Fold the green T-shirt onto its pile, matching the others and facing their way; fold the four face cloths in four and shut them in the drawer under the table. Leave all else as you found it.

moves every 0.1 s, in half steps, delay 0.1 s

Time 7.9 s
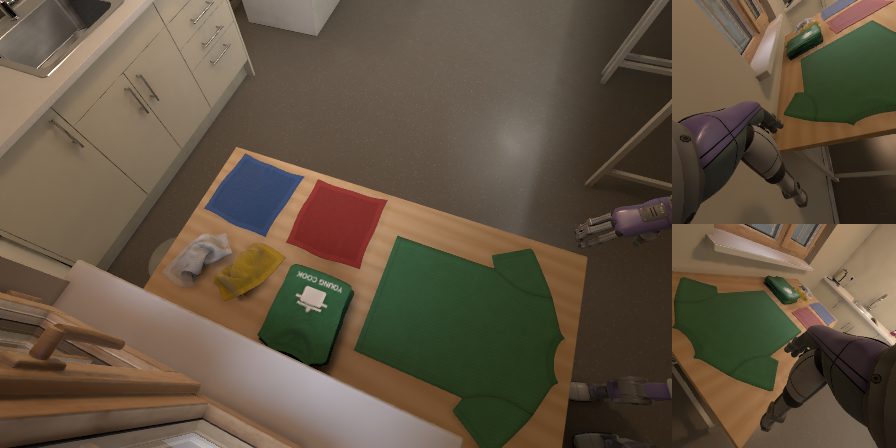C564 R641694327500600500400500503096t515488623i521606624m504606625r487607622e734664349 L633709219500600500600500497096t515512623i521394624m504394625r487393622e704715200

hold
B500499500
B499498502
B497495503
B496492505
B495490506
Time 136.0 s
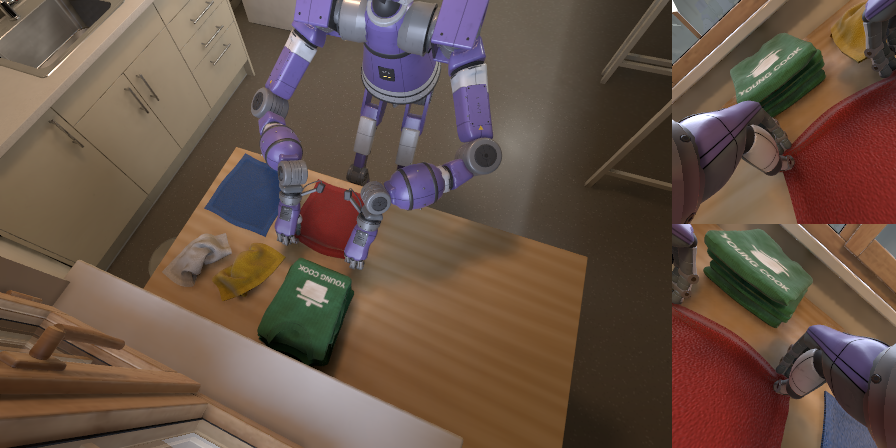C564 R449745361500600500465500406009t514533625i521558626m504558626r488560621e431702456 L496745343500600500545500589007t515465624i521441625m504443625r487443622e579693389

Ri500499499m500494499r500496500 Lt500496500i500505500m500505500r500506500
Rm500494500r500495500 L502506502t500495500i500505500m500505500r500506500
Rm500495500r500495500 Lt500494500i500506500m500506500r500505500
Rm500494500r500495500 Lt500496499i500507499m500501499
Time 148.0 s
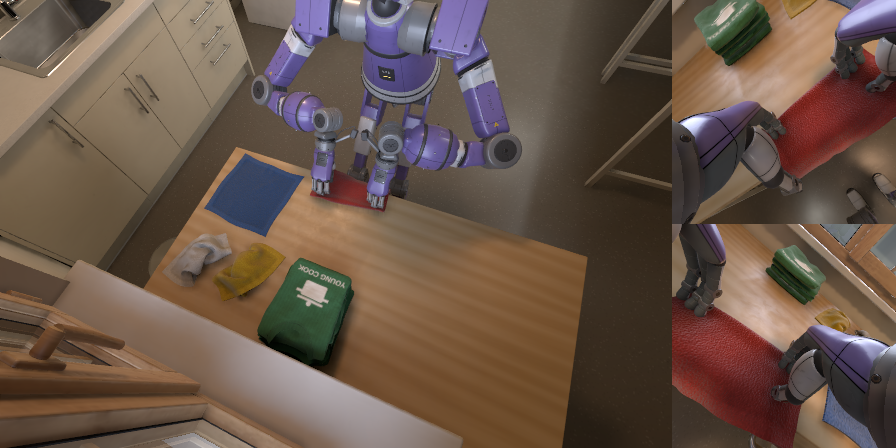C564 R475745406500600500470500405030t515524625i521569625m504569625r487569622e427710480 L516740398514594530540467585073t515497624i521409625m504409625r487408622e594696396

R495506489e497496492 L506476485491502505500t500487500i500512500m500512500r500511500
R491506481500504500500t500501499e498496488 L513480476489502505500t500488500i500511500m500512500r500511500
R489504476i501502500m501502500 L516480470489502505500t500489500i500512500m500512500r500512500
R487504474500504500500 L516480470489504507500t500491500i500511500m500510500r500512500
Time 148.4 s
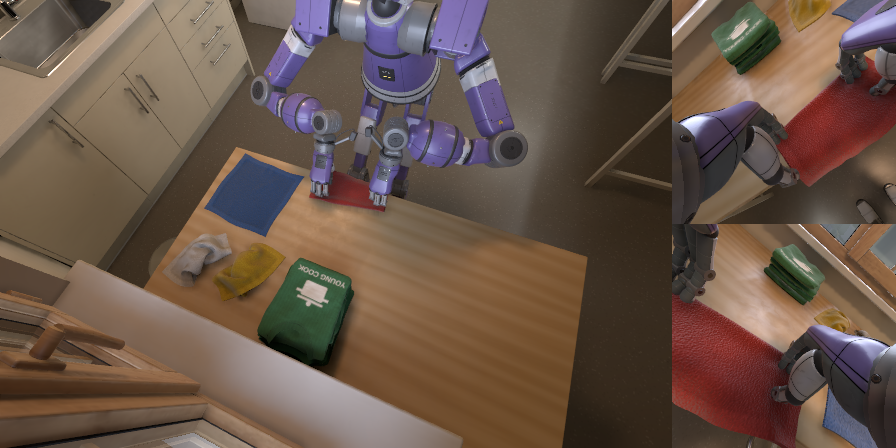C564 R473745403500600500468500405029t515524624i521568625m504568625r487569622e427709478 L518735393511597522543475587044t515483624i521423626m504424625r487422622e598693395

R487504474500506500500 L516480470489504507500t500497500i500506500m500505500r500506499
R487504476500506500500i500503501m500502501 L516482472489504505500t500498500i500503500m500503500r500504499
R487504476500506500500 L516484470491502505500t500501500m499500500e530474502
R487504474m499503501 L519484468491502505500t501493499i500506499m500503500
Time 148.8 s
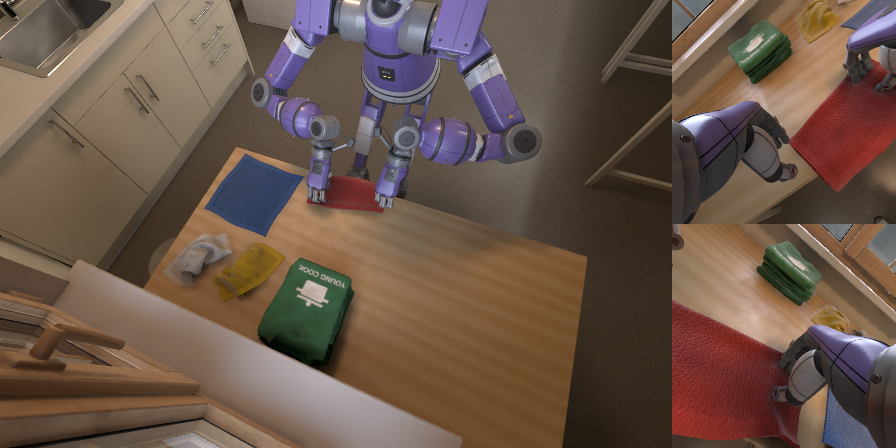C564 R471745398500600500464500407030t515524624i521569625m505569625r487569622e428709475 L522731386508599514546484587033t515478624i521430626m504430625r487430621e605688396

R489504474500504500500t501501501 L519484466491504505500t500498500i500501500m500501500
R489504474500506500500i500503501 L519486468491504507500t500494499i500503499m500502499
R487506474m500502501 L521486469489502507500t500501500i500498500m500499500
R489504476500504500500 L518486470491502505500i500498500
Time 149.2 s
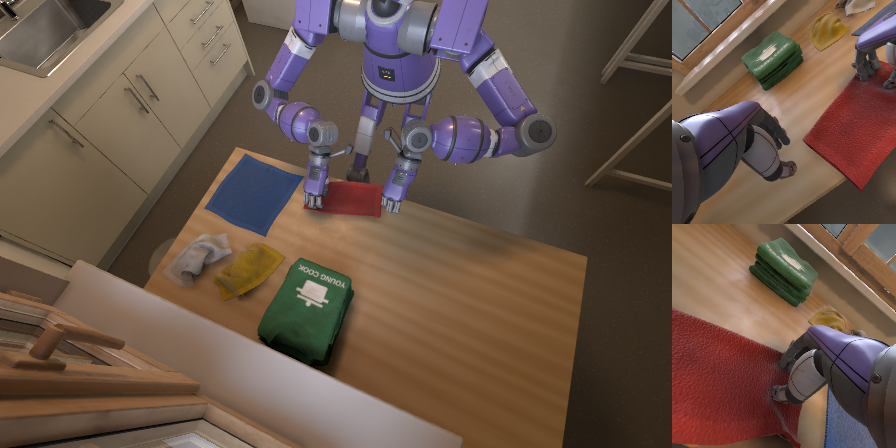C564 R469745392500600500462500408030t515524625i521569626m504570625r487569622e429709472 L526727379504600507548492587026t515474624i521433625m504432625r487430621e612683398

R492496485 L511490475494502503500t500502501
R495486493502500502500i499503500 L506494483495500503500
R498480498500496502500 L506496489496500501500
R500476500500496500500i500500499m500499500 L505496491496500501500
